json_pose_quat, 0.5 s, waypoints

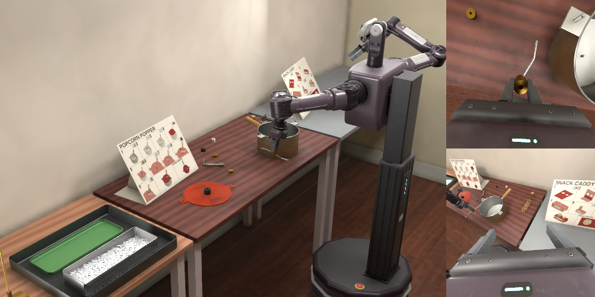R 362 -424 1225, 59 46 -67, 53 -84 -11, 110. L 434 218 890, 16 2 -99, 10 -99 -1, 25. Base. Camera -954 2463 2146, 55 -72 -43, -80 -60 0
{"right": {"position": [0.362, -0.424, 1.225], "rotation": [0.161, -0.883, -0.232, -0.376], "gripper": 0.110}, "left": {"position": [0.434, 0.218, 0.890], "rotation": [0.007, -0.995, -0.050, -0.081], "gripper": 0.025}, "base": [0.000, 0.000, 0.000]}

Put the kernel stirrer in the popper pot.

{"right": {"position": [0.361, -0.424, 1.226]}, "left": {"position": [0.439, 0.206, 0.962], "rotation": [-0.006, -0.989, 0.134, -0.063], "gripper": 0.000}, "base": [0.001, 0.001, 0.001]}
